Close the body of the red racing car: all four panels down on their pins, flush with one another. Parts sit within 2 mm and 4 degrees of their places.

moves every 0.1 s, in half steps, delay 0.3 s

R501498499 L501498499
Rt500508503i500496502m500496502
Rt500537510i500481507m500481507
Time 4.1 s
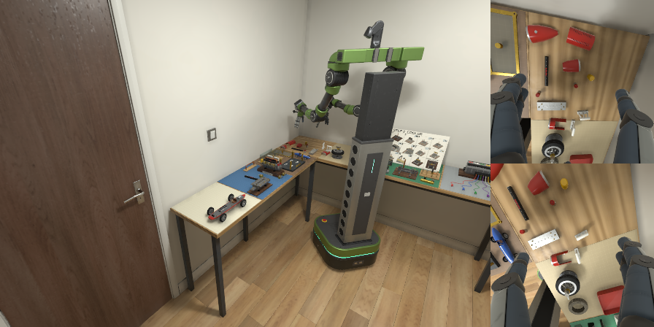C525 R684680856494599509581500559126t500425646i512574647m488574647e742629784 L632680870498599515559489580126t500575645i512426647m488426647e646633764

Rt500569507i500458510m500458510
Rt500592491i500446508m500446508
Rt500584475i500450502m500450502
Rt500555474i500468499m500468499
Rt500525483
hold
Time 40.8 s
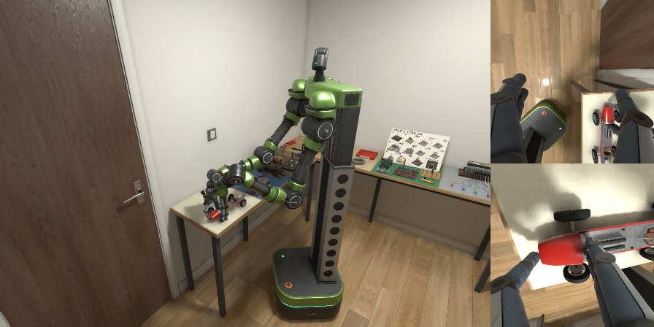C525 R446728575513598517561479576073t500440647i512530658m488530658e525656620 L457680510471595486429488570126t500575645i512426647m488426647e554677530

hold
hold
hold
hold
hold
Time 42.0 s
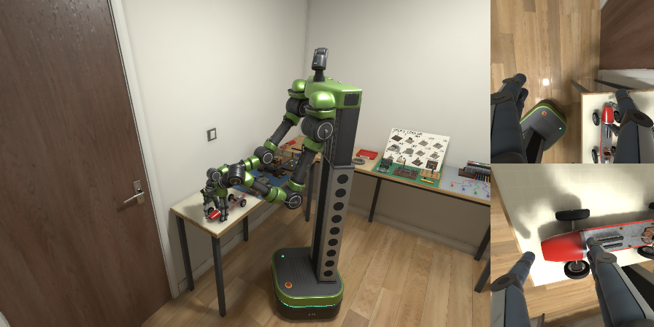C525 R446724575512598517561479577079t500434647i512530658m488530658e525656620 L457680510471595486429488570126t500575645i512426647m488426647e554677530

Rt500497499
hold
R501498501
Ri500501500m500501500
Rt500498500i500509500m500509500
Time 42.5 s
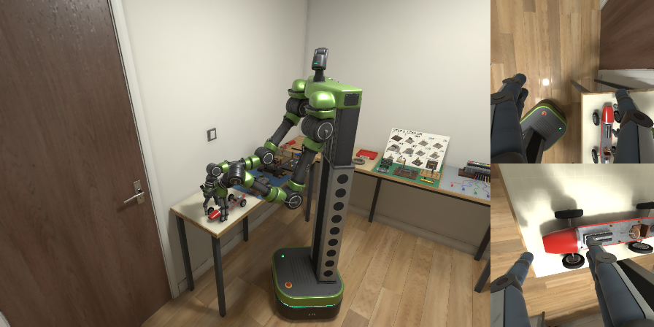C525 R446718575512598517561479577082t500431646i512530658m488529658e526657621 L457680510471595486429488570126t500575645i512426647m488426647e554677530

R503498503t500496500i500523497m500523497
Rt500495500i500533493m500534493
Ri500534491m500533491
Ri500523492
Ri500516493m500516493
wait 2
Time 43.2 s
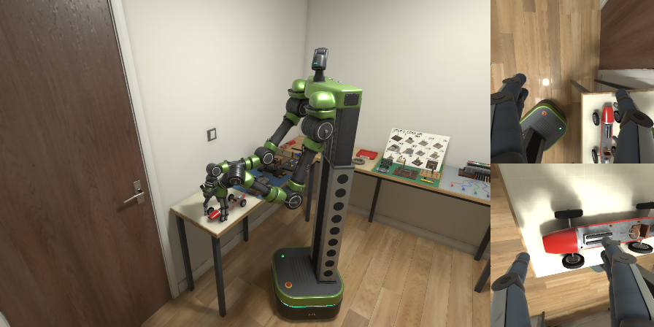C525 R446718575512598517561479577115t500426646i512558653m488558653e526657621 L457680510471595486429488570126t500575645i512426647m488426647e554677530

R504482507496502507500t500506500i500497499m500497499
R507466516491504514500t500512500i500488500m500489500
R517458540488506523500m500488500
R526458564486510528500t500510499i500489500m500489500
R536468594483512534500t500510499i500489499m500490499
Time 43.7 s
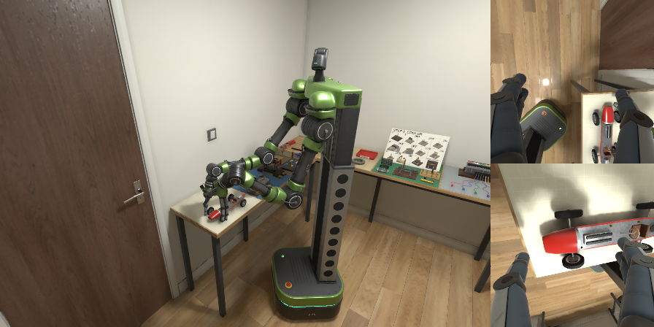C525 R446717575512598517561480577126t500426646i512572647m488572647e527658621 L457681510471595486429488570126t500575645i512426647m488426647e554677530

R541474611481514538500t500510500i500489500m500489500
R545480624480516539500t500511500i500489500m500489500
R548482629480520539500t500512500i500488500m500488500
R549482633480522539500t500511500i500490500m500490500
R551482638480522537500t500506500i500495500m500495500
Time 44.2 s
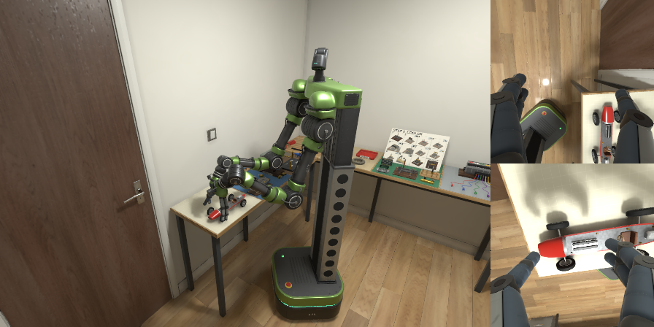C525 R452709590489599504569504572090t500445646i512552647m488553647e550675638 L457680510471595486429488570126t500575645i512426647m488426647e554677530

R551482638481522535500t500502500i500498500m500498500
R549484639486524531500t500506500i500495500m500495500
R549484639488526525500t500515498i500488499m500489499
R548482638491526520500t500503500i500497500m500497500
R548482638494528514500t500497500i500503500m500502500
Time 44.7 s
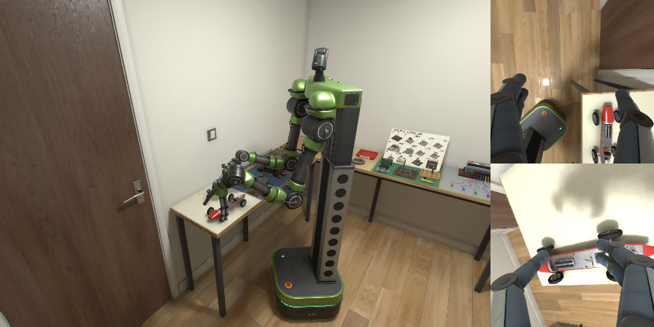C525 R460706615465593494574531560069t500456646i512542647m488543647e574682650 L457680510471595486429488570126t500575645i512426647m488426647e554676530

R548482635498528510500
R547482633503530506500i500504500
R547482633506530500500t500498500
R545482635509530494500
R545482635510530490500
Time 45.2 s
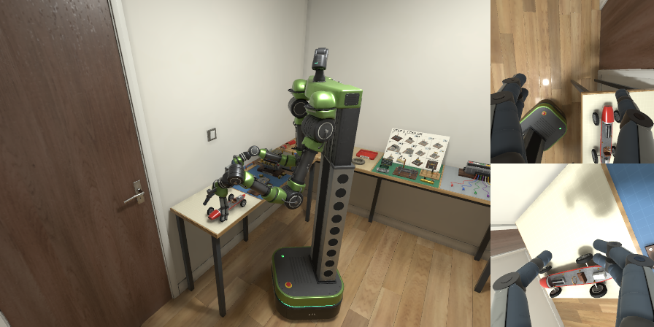C525 R470702644451587496578546543063t500460646i512539647m488539647e595681651 L457680510471595486429488570126t500575645i512426647m488426647e554676530

R545480635511532489500
R545480635511532489500
R544480636511530489500
R544480636511530489500
R544482636510528490500
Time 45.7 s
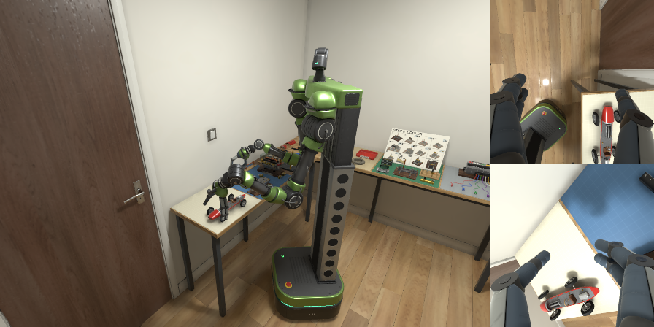C525 R481698675455588513588541526065t500458646i512541647m488540647e599680645 L457680510471595486429488570126t500575645i512426647m488426647e554676530

R545482635507528493500
R545482635504524496500
R544482631504522499500
R540482621503518500500
R536484605501516501500
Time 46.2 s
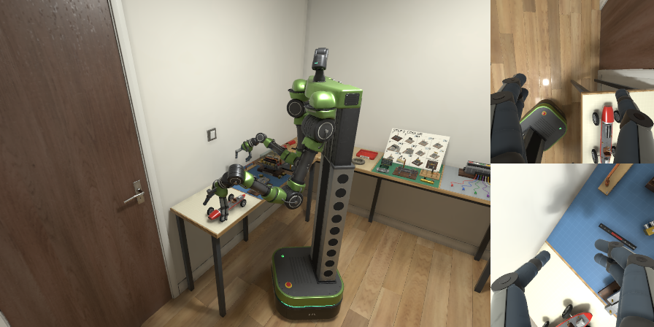C525 R490694704464590526593534509065t500458646i512541647m488540647e591681645 L457680510471595486429488570126t500575645i512426647m488426647e554676530

R530488582500512503500
R523492561499508504500
R514494537
hold
R504498504500502500500
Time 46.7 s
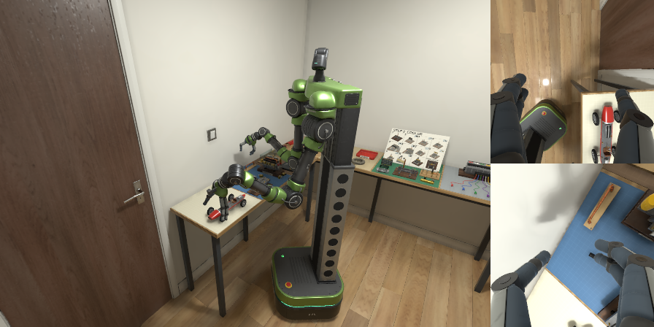C525 R497691725467589531594535499065t500458646i512541647m488540647e584682649 L457680511471595486429489570126t500575645i512426647m488426647e554676530

hold
hold
hold
hold
hold
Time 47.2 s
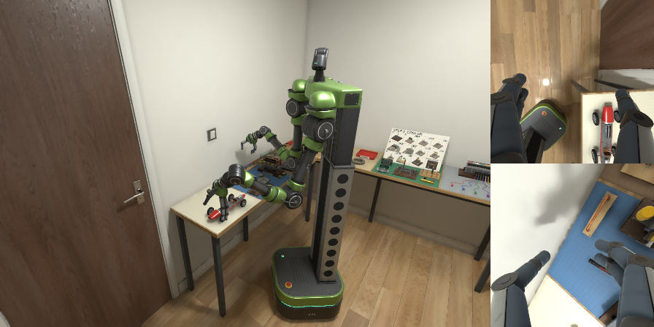C525 R499691730467589531593536497065t500458646i512541647m488540647e583682650 L457680510471595486429489570126t500575645i512426647m488426647e554676530

R501500499
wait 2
R501500499 B499498499
B496492496
B491483491
R504500504 B486474486
B481466481
B477458476
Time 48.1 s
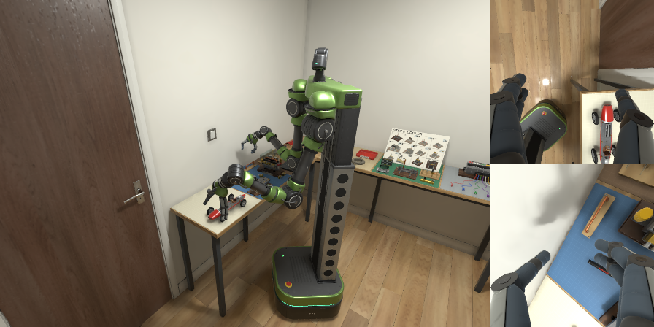C525 R500690732467589532593536496065t500458646i512541647m488540647e584682651 L457681513471595487430488570126t500575645i512426647m488426647e554676532

B473452473
B470447470
B468443468
B467440466
B465439465
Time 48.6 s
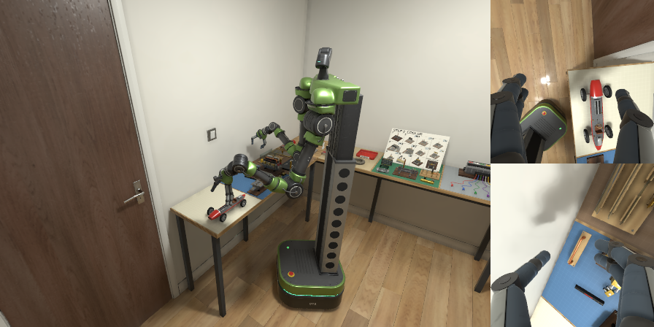C525 R523691761470589534593536488065t500458646i512541647m488540647e598682671 L462680546470595489436489576126t500575645i512426647m488426647e560677554

B465439465
B466440466
B467442467
B469445469
B472450472
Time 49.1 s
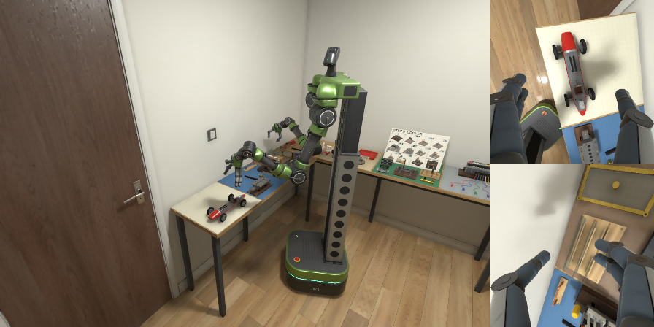C525 R563691801474589537590536477065t500458646i512541647m488540647e625682702 L476680596469595493446489583126t500575645i512426647m488426647e573676591

B476456475
B480464479
B484471484
B489480489
B494488494
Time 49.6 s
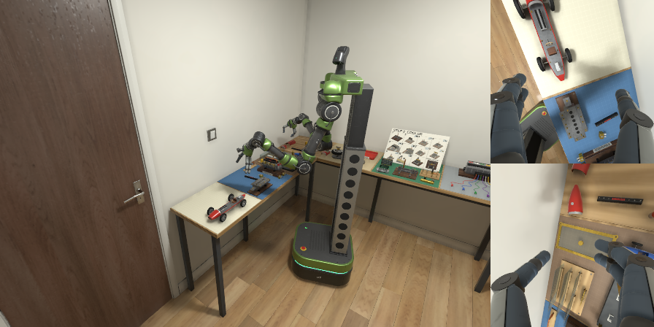C525 R600691831478589540587536468065t500458646i512541647m488540647e652682727 L491680636468595496455489588126t500575645i512426647m488426647e588676621

hold
hold
hold
hold
hold
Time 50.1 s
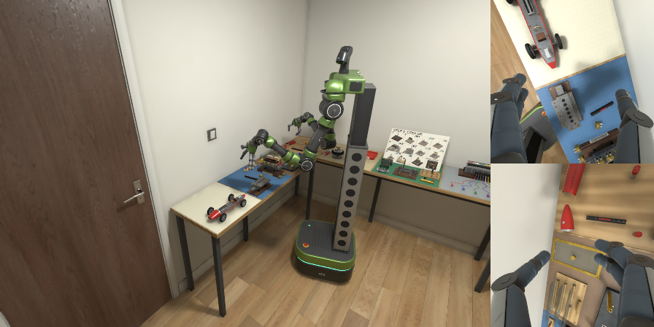C525 R610691838479589540587536465065t500458646i512541647m488540647e662682734 L496680645468595497457489590126t500575645i512426647m488426647e594676631

hold
hold
hold
hold
R496510510
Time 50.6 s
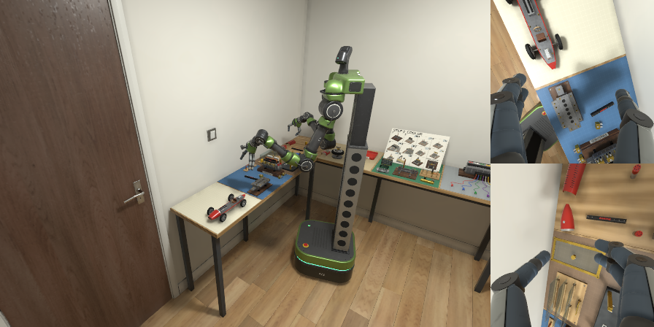C525 R610691838479589540587536465065t500458646i512541647m488540647e662682734 L496680645468595497457489590126t500575645i512426647m488426647e594676631

R490524524499500499500
R481542541496500499500
R474552553496500499500
R468564565494500497500
R464572572494500494500
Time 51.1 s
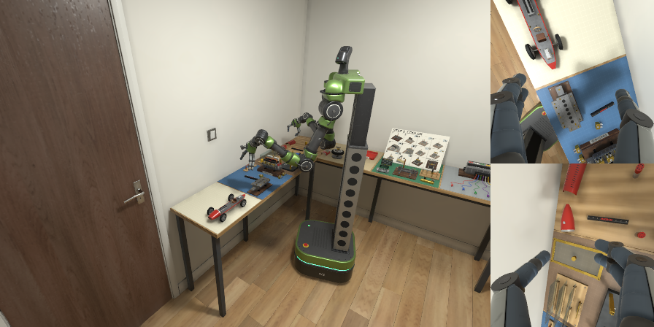C525 R608694841480590540587535465065t500458646i512541647m488540647e661682737 L496680645468595497457488590126t500575645i512426647m488426647e594676631

R462578573494500494500
R464578572493502496500
R470572560494502497500
R475564549
R483552537499500499500
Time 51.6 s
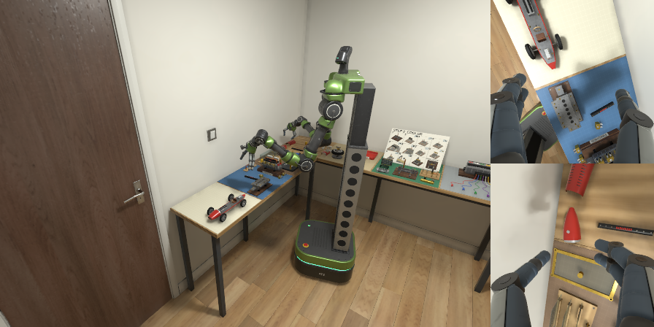C525 R601710855483592535588530463065t500458646i512541647m488540647e656681750 L496680645468595497457489590126t500575645i512426647m488426647e594676631

R488540525499500499500
R494524514
hold
hold
hold
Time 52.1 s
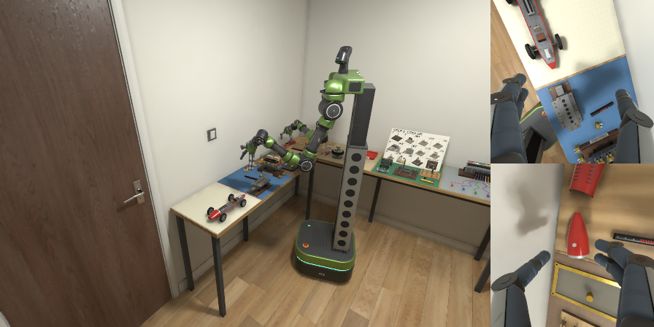C525 R597720863484593533588528462065t500458646i512541647m488540647e653679757 L496680645468595497457489590126t500575645i512426647m488426647e594676631

hold
R500508503493500496500
R497518506483500491500
R496526510473502487500
R494528511468502484500
R496530513465502481500
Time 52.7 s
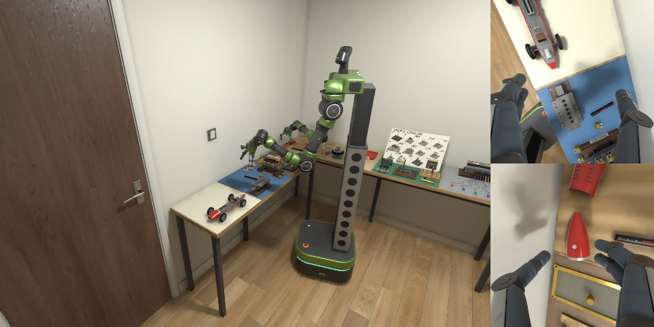C525 R596723864486594530589525461066t500458646i512541647m488540647e652678761 L496680645468595497457489590126t500575645i512426647m488426647e594676631

R496534513462502481500
R496540510468502484500
R497546506477502488500
R499548501487500493500
R500544500
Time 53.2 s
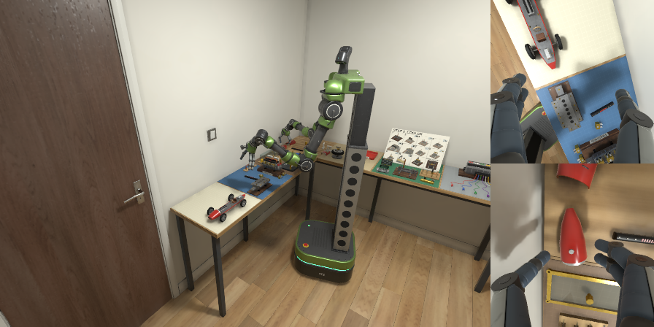C525 R595730866498600505590504456066t500458646i512541647m488540647e645672776 L496680646468595497457489590126t500575645i512426647m488426647e594676631

R501536499
R501526499
R501516499
hold
hold
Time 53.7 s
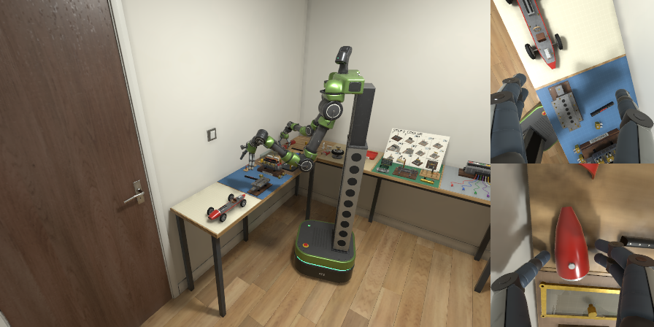C525 R595739867502600499590498456066t500458646i512541647m488540647e643669780 L496680646468595497457489590126t500575645i512426647m488426647e594677631

hold
Rt500504500i500496500m500496500
Rt500512500i500488500m500488500
hold
Rt500512500i500488500m500488500
Rt500505500i500497500m500499500
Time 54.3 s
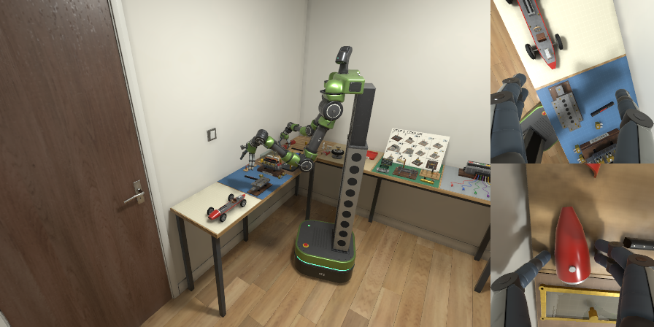C525 R595740867501600500590499456064t500459645i512540647m488540647e643669781 L496680645468595497457489590126t500575645i512426647m488426647e594676631

Rt500507499i500497499m500495499
Rt500514496i500492497m500489497
Rt500520494i500487496m500485496
R504502496i500488497
R504492496t500520495i500486497m500483497
R504476496
R503452497m500483496
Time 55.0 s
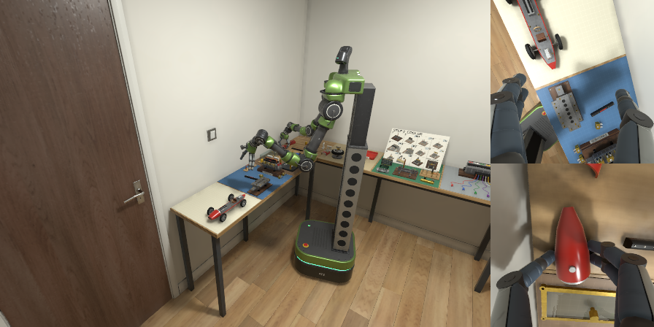C525 R595740867501600500590499456045t500468645i512529646m488532646e643669781 L496680645468595497457489590126t500575645i512426647m488426647e594676631

R501428499501500501500
R503404492511504509500
R506390480522508514500
R512386455531512520500
R518388429531514523500
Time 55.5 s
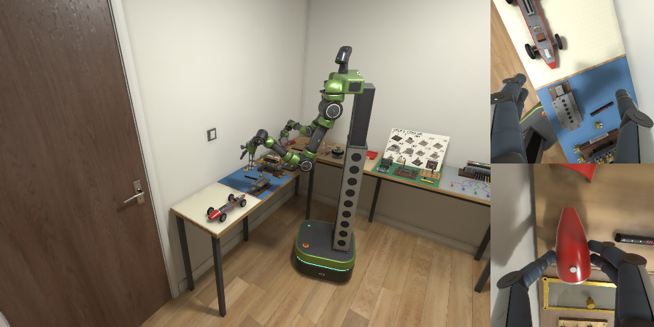C525 R595732867501600500590499456045t500469645i512529646m488532647e643669779 L496680646468595497457489590126t500575645i512426647m488426647e594677631

R524400404529516524500
R528412389527516524500
R530424382524516521500
R530430384520514520500
R525438397515512519500
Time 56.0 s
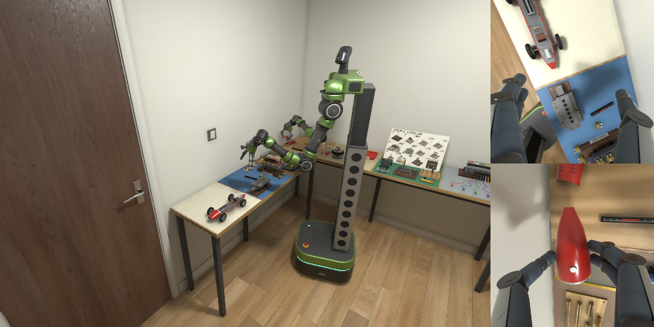C525 R597710855487597521584522450045t500469645i512529646m488532647e651678760 L496680645468595497457489590126t500575645i512426647m488426647e594677631

R522446411513510516500
R518458429510508513500
R513468448507506507500
R509480469
hold
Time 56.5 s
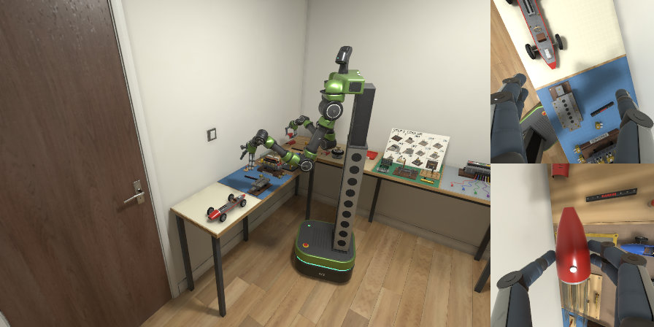C525 R602696833477591536574540446045t500469645i512529646m488532647e663682733 L496680645468595497457489590126t500575645i512426647m488426647e594676631

hold
hold
hold
B500502500
B501507500
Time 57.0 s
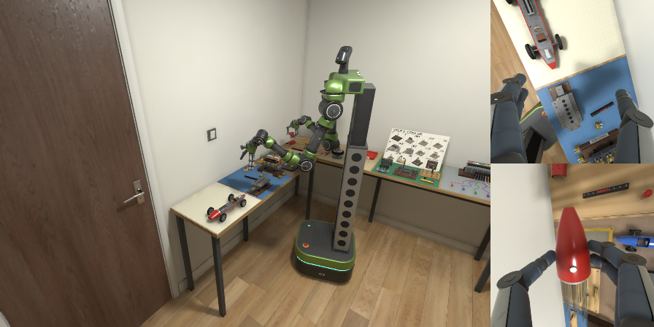C525 R603693828476589538572543446045t500469645i512529646m488532647e667681726 L496680645468595497457489590126t500575645i512426647m488426647e594676631

R503498497501500501500 B503513500
R500496494 B504518500
B505523501
B505528501
B506533501
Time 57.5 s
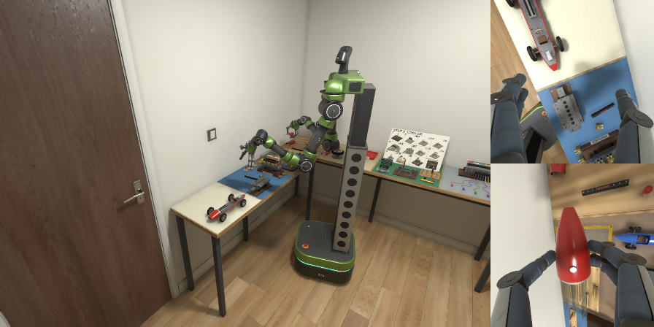C525 R602693826476589538572543446045t500469645i512529646m488532647e665681723 L495680643468595497457489590126t500575645i512426647m488426647e593676629

B507537500
B509541501
B509546501
B510550501
B511554501
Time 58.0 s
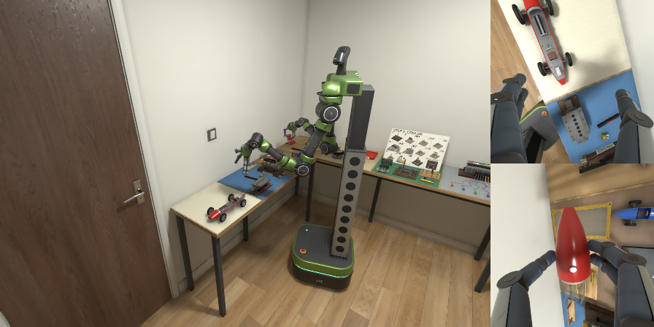C525 R593693811475589538572543446045t500469645i512529646m488532647e658681710 L486680628468595497457489590126t500575645i512426647m488426647e585676615

B512557501
B512561501
B512564501
B513567502
B513569502
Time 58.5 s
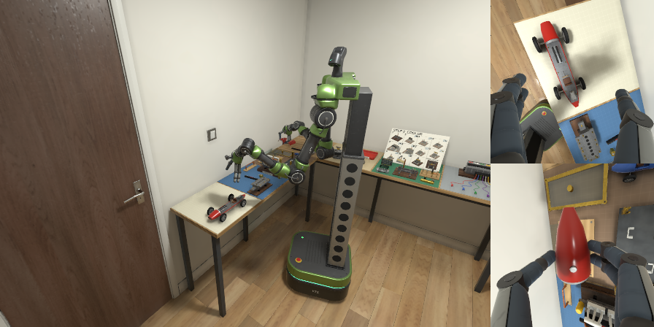C525 R578693786475589538573543446045t500469645i512529646m488532647e644681686 L472680602468595497457489589126t500575645i512426647m488426647e571676592

B514571501
B514572501
B515574501
B515575502
B515576502
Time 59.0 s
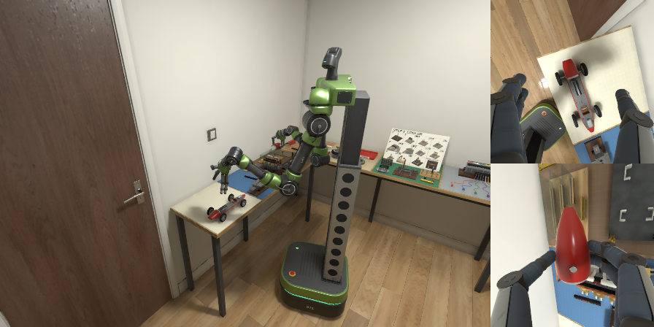C525 R559693754475589538573543447045t500469645i512529646m488532647e626681655 L454680570468595497456489589126t500575645i512426647m488426647e554676560

B515576502
B515576501
B515576501
B515575502
B514573502
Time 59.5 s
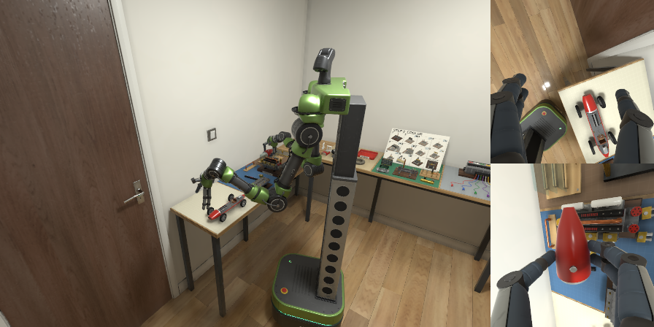C525 R539693718475589538573543447045t500469645i512529646m488532647e606681620 L435680533468595496456489589126t500575645i512426647m488426647e535676525

B514572501
B514570501
B514568501
B513565502
B512563501
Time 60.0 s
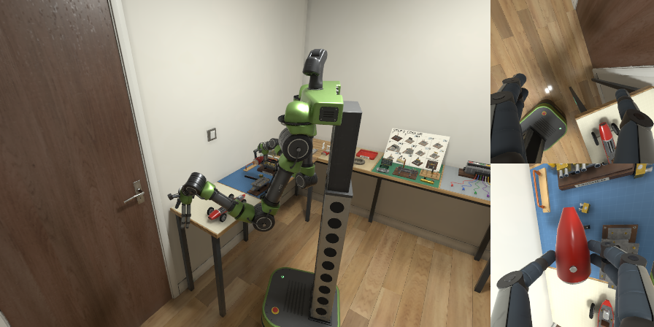C525 R519693683475589538573543448045t500469645i512529646m488532647e587681585 L416680498468595496455489589126t500575645i512426647m488426647e516676490

B511559501
B511556501
B511552501
B510549501
B509544501
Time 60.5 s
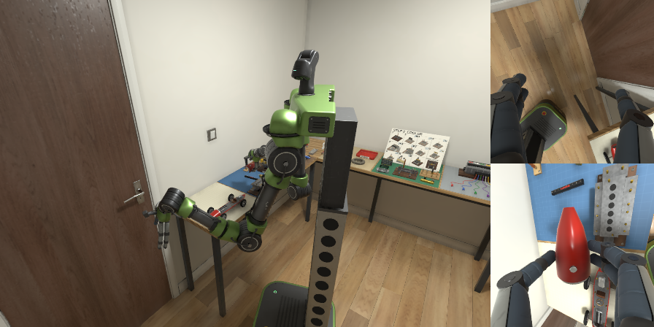C525 R502693653475589538574543448045t500469645i512529646m488532647e570681555 L400681467468595496455488588126t500575645i512426647m488426647e499676459

B508540501
B507535501
B505531501
B505525501
Rt500518496m500482495 B504520500
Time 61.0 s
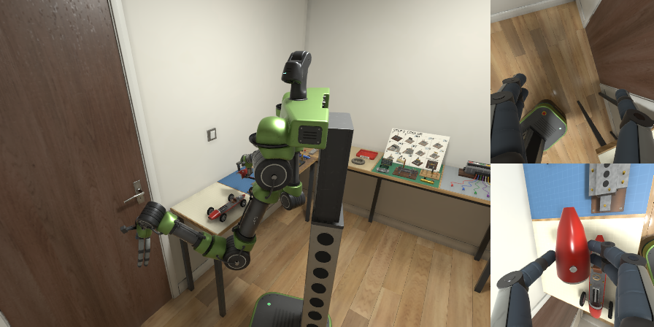C525 R490693631475589538574543448045t500469645i512529646m488532647e557681533 L388681445468595496455488588126t500575645i512426647m488426647e487676437

B503515500
B502511500
hold
hold
hold
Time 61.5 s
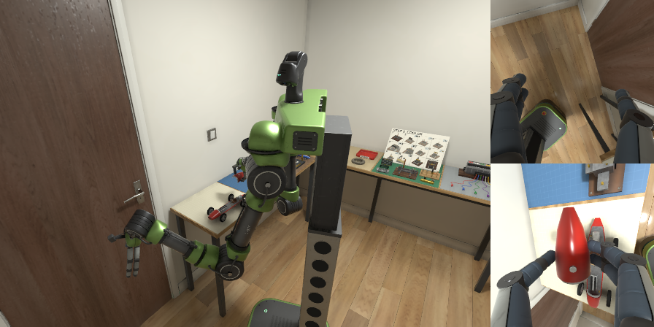C525 R484693621474589538574543448045t500468645i512529646m488532646e551681520 L383681435468595496454488588126t500575645i512426647m488426647e481676424

hold
hold
hold
R500518497493500496500
R500542497483502489500
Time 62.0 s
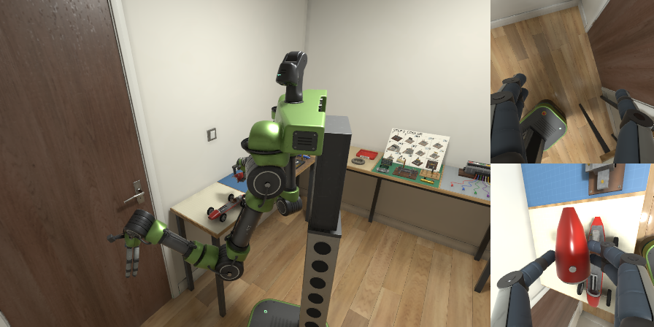C525 R484693621474589538574543448045t500468645i512529646m488532646e551681520 L383680435468595496454489588126t500575645i512426647m488426647e481676424

R499570499469502480500
R497588500459502473500
R497594500455504468500
R496592499455504468500
R497576497464504474500
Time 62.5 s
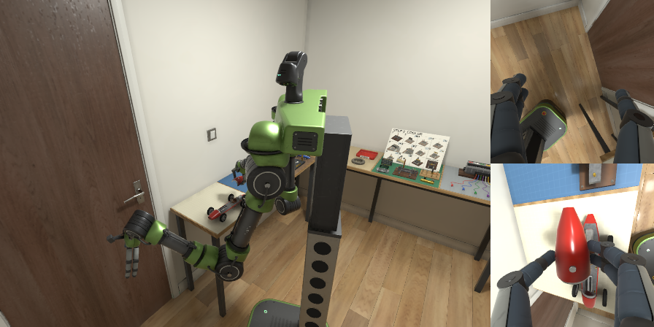C525 R484701620481594528576532444045t500468645i512529646m488531646e549682523 L383680435468595496454488588126t500575645i512426647m488426647e481676424

R499558499473502481500
R501534499
R501516499493500496500
hold
hold
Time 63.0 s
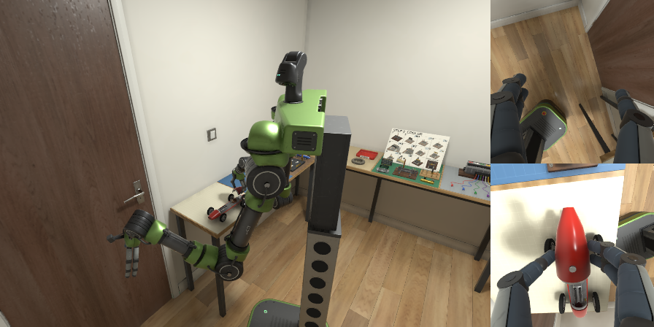C525 R483718620500600501578500437045t500468645i512529646m488531646e542682536 L382680435468595496454489588126t500575645i512426647m488426647e481676424

hold
R501508499503498500500
R501520499503496500500
R503532497
R503536500
R503534500
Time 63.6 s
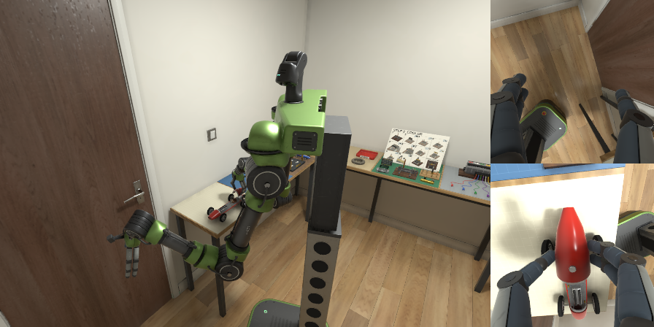C525 R483720620501600499578499437045t500468645i512529646m488531646e541682537 L383680435468595496454489588126t500575645i512426647m488426647e481676424

R503530500
R501522499
R501518499
R501512499
R501508499
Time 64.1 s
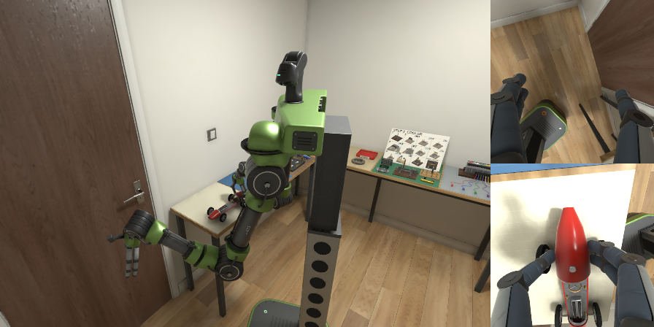C525 R483727620502600500579499439045t500468645i512529646m488531646e542682536 L383680435468595496454489588126t500575645i512426647m488426647e481676424

R501504499
hold
hold
R503500500t500514497i500490498m500487497
Rt500505499i500496499m500495499
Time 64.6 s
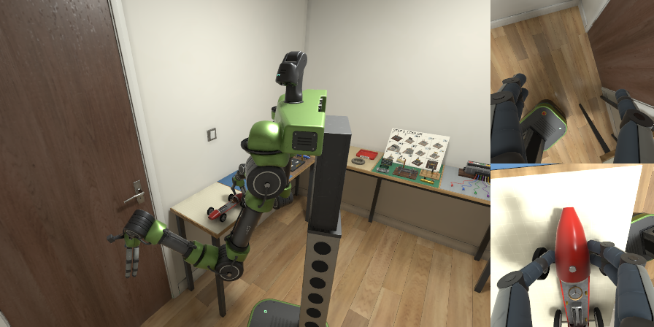C525 R483730620501600500579499439045t500468645i512529646m488531646e542682536 L383680435468595496454489588126t500575645i512426647m488426647e481676424

Rt500499500i500501500m500501500
Rt500498500i500502500m500502500
Rt500498500i500502500m500503500
hold
R501498499i500501500
R501486499t500501500m500502500
